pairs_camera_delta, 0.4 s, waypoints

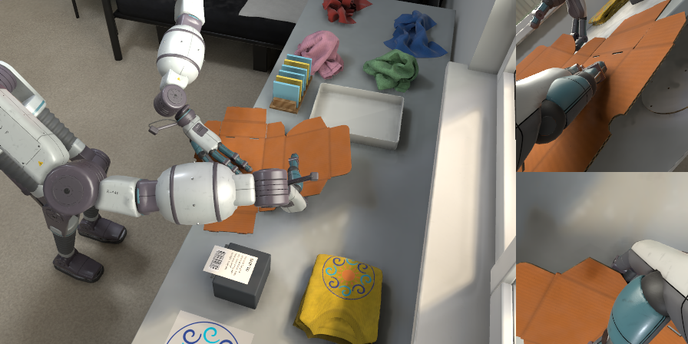R 110 12 1332, 17 -54 82, 20 84 51, 91, tips 22 3 153, 30 114 155, 6 115 154. L -137 -18 1538, 24 69 69, -79 -28 55, 39, tips 73 -128 92, 38 -181 115, 5 -193 121. Base. Camera 1830, 0 -66 -75

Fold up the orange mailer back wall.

R: position x=+1 y=+0 z=-1 rotation rx=-0.1 ry=+0.0 rz=+0.1 grip=-1 thumb thumb_x=+0 thumb_y=+0 thumb_z=+0 index index_x=+0 index_y=-1 index_z=+0 middle middle_x=+0 middle_y=-3 middle_z=+0 | L: position x=-1 y=+7 z=+10 rotation rx=+1.1 ry=-1.3 rz=+1.4 grip=-14 index index_x=+0 index_y=+3 index_z=+4 middle middle_x=+1 middle_y=+5 middle_z=+6 | base forward=+0 left=+0 turn_left=+0.0
